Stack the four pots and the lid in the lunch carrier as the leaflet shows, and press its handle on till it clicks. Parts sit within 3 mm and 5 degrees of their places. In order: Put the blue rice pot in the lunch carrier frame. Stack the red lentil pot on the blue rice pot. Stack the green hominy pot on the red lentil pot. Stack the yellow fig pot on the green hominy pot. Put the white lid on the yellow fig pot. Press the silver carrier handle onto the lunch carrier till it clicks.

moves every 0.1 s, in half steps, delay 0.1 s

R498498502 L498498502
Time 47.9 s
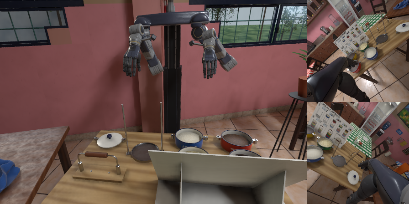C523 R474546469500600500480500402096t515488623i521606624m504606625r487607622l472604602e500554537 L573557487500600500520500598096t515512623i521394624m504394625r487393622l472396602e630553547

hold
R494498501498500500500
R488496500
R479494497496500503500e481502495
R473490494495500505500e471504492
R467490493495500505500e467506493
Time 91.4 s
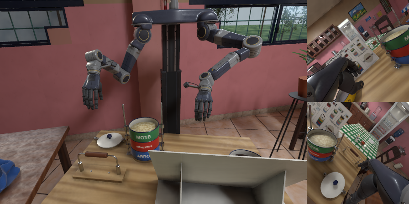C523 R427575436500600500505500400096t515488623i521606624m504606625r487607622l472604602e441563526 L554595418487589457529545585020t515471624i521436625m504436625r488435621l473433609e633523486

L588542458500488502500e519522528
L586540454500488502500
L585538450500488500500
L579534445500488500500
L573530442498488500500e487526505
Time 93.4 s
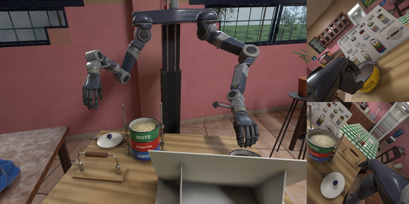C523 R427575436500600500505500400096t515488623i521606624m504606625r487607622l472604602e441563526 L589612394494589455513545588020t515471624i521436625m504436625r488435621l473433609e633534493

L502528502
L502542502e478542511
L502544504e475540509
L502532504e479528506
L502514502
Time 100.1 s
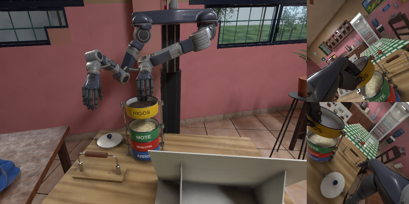C523 R427575436500600500505500400096t515488623i521606624m504606625r487607622l472604602e441563526 L483567425500587451502549587000t516458623i521446626m505448625r488442621l472451609e558509470

L502496502
L502506502
L502526502
L502546504
L502556504498498500500
L502552504e484528514
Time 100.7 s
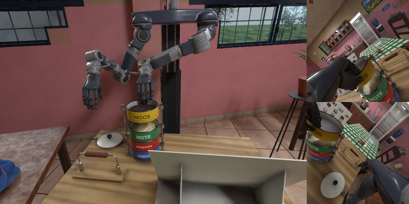C523 R427575436500600500505500400096t515488623i521606624m504606625r487607622l472604602e441563526 L483573425500587451501549587000t516458623i521446626m505448625r488442621l472451609e557513471

L504538502e489518511
L504520502e491512507
L502506504r501506498
L502498502
hold
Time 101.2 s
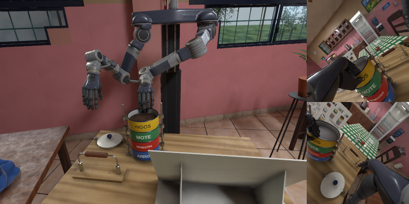C523 R427575436500600500505500400096t515488623i521606624m504606625r487607622l472604602e441563526 L483583425501587450501549587000t516459623i521446626m505448625r488442621l472451609e554518473

hold
Rt500508501i500492501m500492500r500492500l500494503 L504498502500500500500t501482492i499512495m500506497r500503499
Rt500512501i500488501m500488500r500488500l500491505 Lt499500500i500501500m500501500r499500500
Rt500512501i500487501m500488500r500488500 L502494502t500501500i500499500m500498500r500498500l500498500
R504500502t500512500i500489500m500488500r500488500l501494503 L502488504t500502500i500497500m500497500r500497500l500497500
R506514501t500512500i500488500m500488500r500488500l501492503 L505470505t500502499i500497499m500496499r500496500l500495500
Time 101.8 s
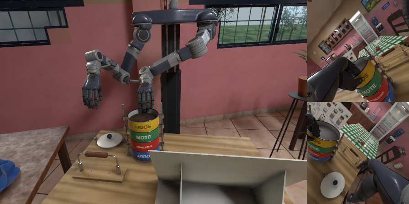C523 R427576436500600500505500400081t515499624i521594625m504596625r488596622l472597606e441563526 L483582425501587451501549587000t516461624i521444626m505447626r487441621l472450609e555518473

R510528501t500513500i500489500m500488500r500488500l501490502 L515454508t500507500i500492500m500491500r500492500l500488500
R512540501t500513500i500489500m500488500r500488500l500489501 L547458524t499509501i500492500m499491500l499489500e547470475
R514548500t500503500i500499500m500499500r500494500l500492500 L582474538i500494500r500496500l500489500e566476472
R516554498t501516498i500492499m500496499r500495500l500493500 L599488544r500501500l500493500e578486475
R516558500t500502500i500496500m500495500r500496500l500495500 L603492547t500501500e579490481
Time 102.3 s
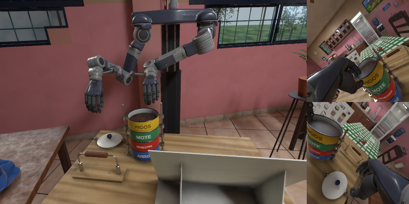C523 R429586436500600501505501400050t515515624i521579626m504580625r488578622l473582609e448567528 L495573431501587450501550587019t515470624i521435626m505436625r488433621l472436609e569511467

R516562500t500503500m500495500l500496500 L601496546e580490486
R514564500m500499500r500498500 L597498546e574490491
R512562499t501514497i500492498m500498499 L580500538e561492495
R510560501t500499500i500499500m500498500 L559500527e542496499
R508556501i500501500 L532500516e526498499
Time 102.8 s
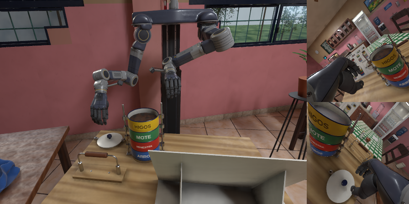C523 R433602435500600501505501400038t515522624i521573625m504576625r488575622l473577609e455570531 L518572441500587450501550587020t515470624i521435625m505436626r488435621l472433609e585509465

R508550501498502500500 L511500507e508498499
R506540501
R504530502t500499500
R504514502 L502498502
R504504502
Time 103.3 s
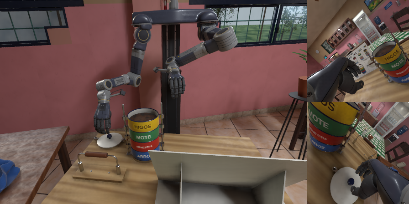C523 R434615435501600500504500400040t515519624i521574625m504574625r488575622l473577609e460572532 L522573443501587451501549587020t515470624i521435625m505436626r488435621l472433609e587509465

hold
hold
hold
hold
R502514502
R502530502
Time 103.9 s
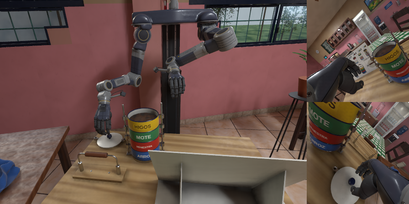C523 R434617435500600500504500400040t515519624i521574625m504574625r488575622l473577609e460572532 L522572443501587451501549587020t515470624i521435625m505436626r488435621l472433609e587509465

R502534502
R502530502
R502518502
hold
hold
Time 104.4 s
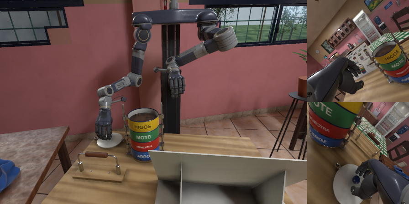C523 R434623435500600500504500400040t515519624i521574625m504574625r488575622l473577609e461572532 L522572443501587451501549587020t515470624i521435625m505436626r488435621l472433609e587509465

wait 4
R504498502
hold
hold
hold
Rt500505500i500495500m500495500r500495500l500495500
hold
Ri500495500m500495500r500495500l500495500
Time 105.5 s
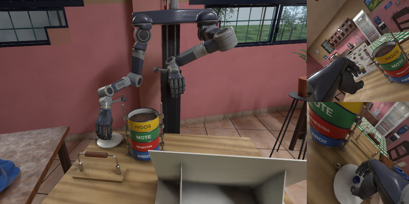C523 R435623435500600500504500400039t515520624i521573625m504573625r488574622l473576609e462573532 L522572443501587451501549587020t515470624i521435625m505436626r488435621l472433609e587509465

Rt500504500i500495500m500495500r500495500l500495500
Rt500503500i500495500m500495500r500495500l500495500
Rt500503500i500495500m500495500r500495500l500495500
Rt500504500i500495500m500495500r500495500l500495500
Rt500504500i500495500m500495500r500495500l500495500
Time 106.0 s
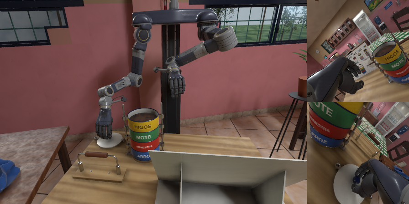C523 R435623435500600500504500400023t515526624i521565625m504564625r488565622l472567609e462573532 L522572443501587451501549587020t515470624i521435625m505436626r488435621l472433609e587509465

Rt500499500i500499500m500499500r500494500l500494500
Rt500506499i500497499m500499499
Rt501513496i500494497m500498498
Rt501518495i500492497m500496498
hold
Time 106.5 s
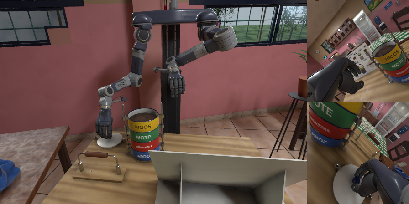C523 R435624435500600500504500400019t515529624i521563625m504563625r488558622l472561609e462573532 L522572443501587451501549587020t515470624i521435625m505436626r488435621l472433609e587509465

Ri499490497m500494498r500499500l500499500
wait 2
R505474505500498500500
R511448507
R521422511500498502500
R532404516500496502500
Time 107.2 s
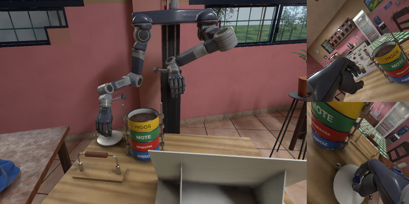C523 R436616436500600500505500400019t515529624i521563625m504563625r488557622l472560609e463573533 L522572443501587451501549587020t515470624i521435625m505436626r488435621l472433609e587509465

R538396517500496500500e490496501
R541394513500496498500
R543396507500494500500
R546396504502494500500
R548398500502496500500
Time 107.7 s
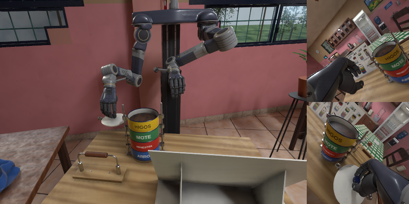C523 R447589439500600499510499400019t515529624i521563625m504563625r488557622l472559609e458571531 L522572443501587451501549587020t515470624i521435625m505436626r488435621l472433609e587509465

R553400494500496498500
R558402489500494498500e434464444
R560406483500494500500e434454430
R564412473500496500500
R567420462500496500500
